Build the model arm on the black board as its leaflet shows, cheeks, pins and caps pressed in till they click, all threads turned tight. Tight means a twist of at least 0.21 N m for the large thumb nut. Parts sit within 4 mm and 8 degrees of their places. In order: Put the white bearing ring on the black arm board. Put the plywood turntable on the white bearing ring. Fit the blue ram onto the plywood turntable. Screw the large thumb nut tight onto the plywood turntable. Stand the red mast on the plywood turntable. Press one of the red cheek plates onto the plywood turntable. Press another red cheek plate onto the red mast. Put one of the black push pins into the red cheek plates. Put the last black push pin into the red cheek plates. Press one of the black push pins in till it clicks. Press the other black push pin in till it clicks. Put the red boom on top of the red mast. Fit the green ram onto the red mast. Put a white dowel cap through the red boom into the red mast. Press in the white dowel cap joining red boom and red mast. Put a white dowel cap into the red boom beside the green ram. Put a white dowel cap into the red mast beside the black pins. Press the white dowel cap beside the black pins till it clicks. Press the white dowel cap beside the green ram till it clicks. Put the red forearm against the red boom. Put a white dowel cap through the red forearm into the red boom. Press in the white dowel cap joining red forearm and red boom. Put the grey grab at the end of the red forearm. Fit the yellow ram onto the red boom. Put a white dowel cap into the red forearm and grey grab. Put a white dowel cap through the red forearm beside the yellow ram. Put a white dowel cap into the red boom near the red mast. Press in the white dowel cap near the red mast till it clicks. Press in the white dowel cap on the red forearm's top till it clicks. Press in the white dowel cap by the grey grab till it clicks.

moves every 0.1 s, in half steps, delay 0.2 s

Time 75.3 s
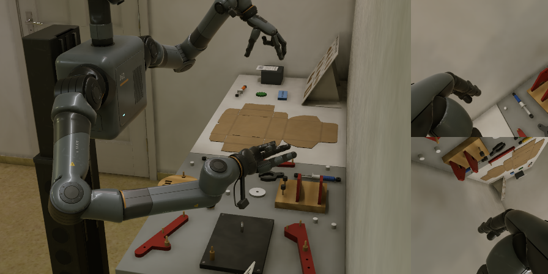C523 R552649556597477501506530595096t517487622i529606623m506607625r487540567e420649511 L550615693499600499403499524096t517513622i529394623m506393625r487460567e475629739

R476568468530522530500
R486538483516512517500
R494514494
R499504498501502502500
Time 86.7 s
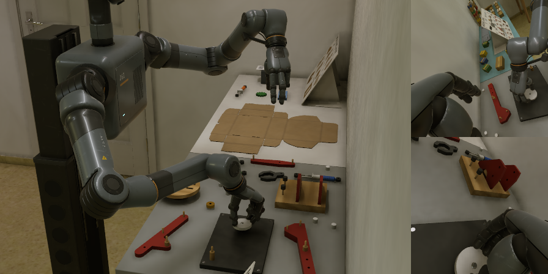C523 R525709580489599497585512551038t517517624i526572625m506572625r486543556e441646513 L550627627499600500489500599096t517513622i529394623m506393625r487460567e507625713

R500512500
R500510500
R500510500
R498512499
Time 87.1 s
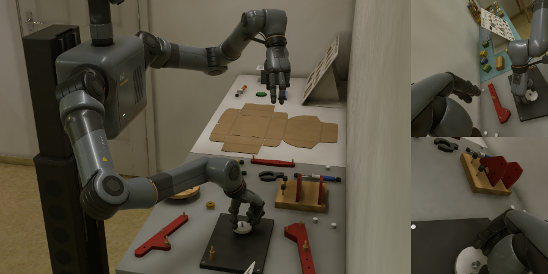C523 R525711580488599497585512551038t517517624i526572625m506572625r486543556e441648514 L550627627499600500489500599096t517513622i529394623m506393625r487460567e507625713

R498510499
R500506500
R500504500
hold
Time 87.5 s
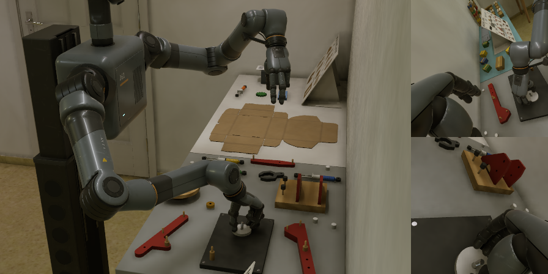C523 R525714580488599497585512551038t517517624i526572625m506572625r486543556e440649514 L550627627499600500489500599096t517513622i529394623m506393625r487460567e507625713

hold
Rt501508498m500497499
Rt500503500i500499500m500499500
Rt500499500i500501500m500501500
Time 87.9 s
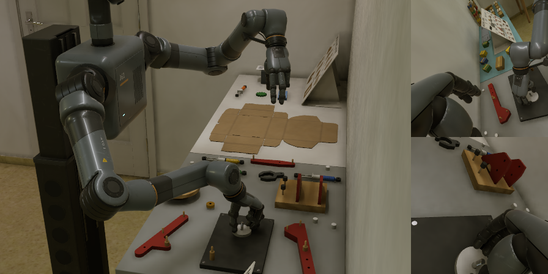C523 R525714580488599497585512551038t517517624i526572625m506572625r486543556e440649514 L550627627499600500489500599096t517513622i529394623m506393625r487460567e507625713

Rt500499500m500501500
Rt500498500i500502500m500502500
Rt500497500i500503500m500502500
Rt500495500i501505500m500505500
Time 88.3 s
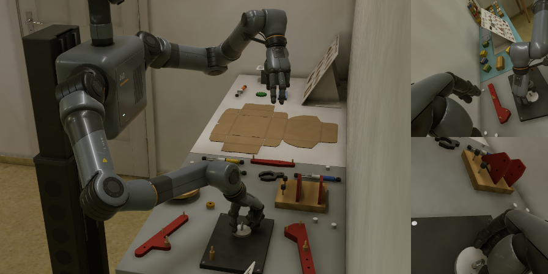C523 R525714580488599497585512551043t517516624i526575625m506574625r486543556e440649514 L550627627499600500489500599096t517513622i529394623m506393625r487460567e507625713

Ri501507500m500507500r500499505
hold
Rt500499500i500503500r500499505
Rm500502500r500499505
Rt500501500m500502500r500499505
